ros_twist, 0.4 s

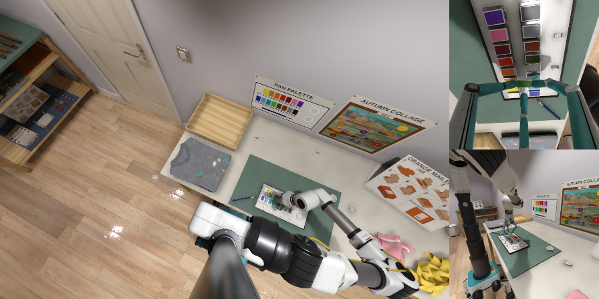R 275 -189 862, 5 34 -94, -80 58 17, 26, tips 0 -22 199, 19 11 199, -12 7 197. Base. Camera 23 11 2038, 33 15 -93, 40 -92 -1

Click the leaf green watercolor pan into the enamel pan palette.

twist: {linear: {x: -0.026, y: -0.015, z: -0.032}, angular: {x: 0.00, y: -0.01, z: 0.12}}
gripper: {position: 0.011}
thumb: {thumb_x: 0.000, thumb_y: 0.000, thumb_z: 0.000}
index: {index_x: 0.000, index_y: 0.000, index_z: 0.000}
middle: {middle_x: 0.000, middle_y: 0.000, middle_z: 0.000}
cmd_vel: {linear: {x: 0.000, y: 0.000}, angular: {z: 0.000}}
